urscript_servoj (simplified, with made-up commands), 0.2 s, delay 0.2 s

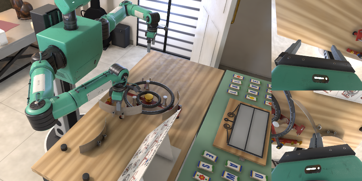R joints 95 49 -87 121 96 -95 52, 477 -192 167, 0 -1 -100, 35 -94 1, 3. L joints 90 99 -78 133 -82 99 -135, 343 457 173, 0 0 -100, 18 -98 0, 110. Torso joints 559. Base. Camera 968 -973 1006, -36 70 -62, 88 48 3
right: servoj([1.6616, 0.8502, -1.5112, 2.1190, 1.6821, -1.6591, 0.9137])
right: rq_move(248)
left: servoj([1.5724, 1.7221, -1.3634, 2.3173, -1.4285, 1.7219, -2.3498])
left: rq_move(0)
set_torso([0.559])
set_base([0.000, 0.000, 0.0000])

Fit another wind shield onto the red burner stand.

right: servoj([1.6692, 0.7642, -1.5088, 2.1364, 1.6976, -1.6492, 1.3088])
right: rq_move(255)
